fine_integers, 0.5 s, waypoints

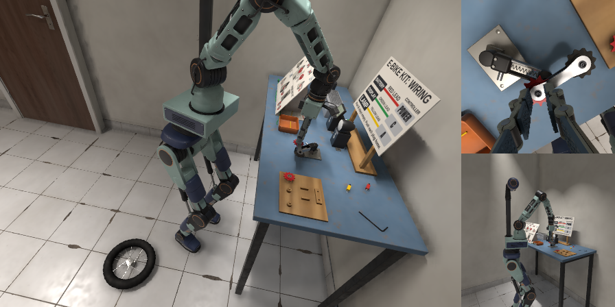R 421 135 105, 0 0 -100, 1 -100 0, 20. Base. Camera 494 -709 662, -31 68 -66, 86 50 11
42080,13539,10527,31389,102,-24,2047,0,0,0

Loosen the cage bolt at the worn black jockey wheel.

42349,13008,11386,26212,-17279,81,2049,-9,6,1
